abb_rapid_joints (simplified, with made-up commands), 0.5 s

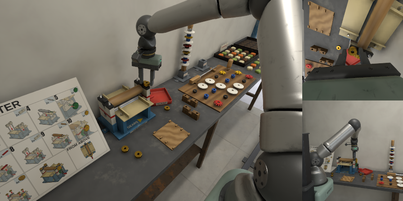R joints 56 49 63 94 -47 67 -98, 568 -146 178, 0 0 -100, 89 45 0, 36. Torso joints 513. Base. Camera 111 284 569, 55 -56 -62, -70 -72 2
MoveAbsJ [55.7,49.0,62.6,94.0,-46.8,66.9,-98.5], v10, fine, tool0;
g_MoveTo 35.9;
Set_torso [512.6];
Set_base [0.0,0.0,0.0];

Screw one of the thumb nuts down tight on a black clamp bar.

MoveAbsJ [56.1,49.7,63.4,94.1,-47.7,67.3,-98.3], v10, fine, tool0;
g_MoveTo 0.0;
Set_torso [513.7];
Set_base [0.0,0.1,0.0];
